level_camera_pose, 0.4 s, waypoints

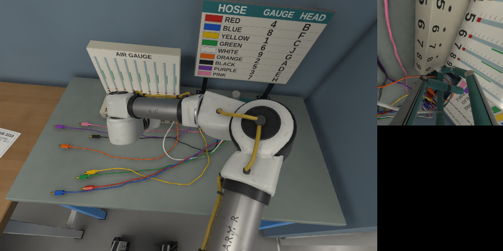R -36 619 477, 39 57 72, 27 -82 50, 35, tips 0 53 154, 7 6 200, -8 5 200. Base. Camera 692, 5 84 54, 100 -6 0
R491655369539557572527418550035t500500500i500500500m500500500 B500500500

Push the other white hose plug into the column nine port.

R491654370539558572527418551031i488500497m511498497 B500501500
